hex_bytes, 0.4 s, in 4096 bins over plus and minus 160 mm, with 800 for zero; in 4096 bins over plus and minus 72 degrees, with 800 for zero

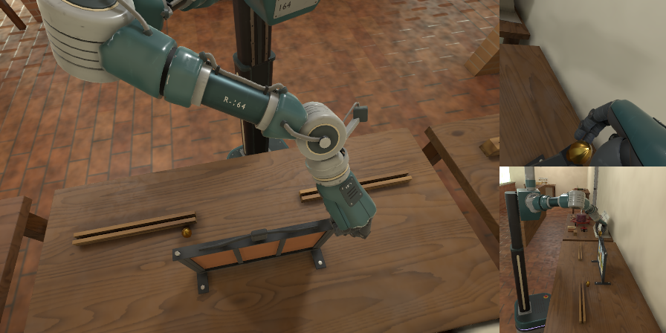R 167 496 164, -1 100 0, 67 1 -74, 32, tips 15 23 125, 23 69 125, 6 70 126, -10 40 64, -21 39 59. Base. Camera 775, -3 87 50, 100 3 0

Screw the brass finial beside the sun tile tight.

8018018048017F7519AB8800800800800811807800800800800800811800800800800800800
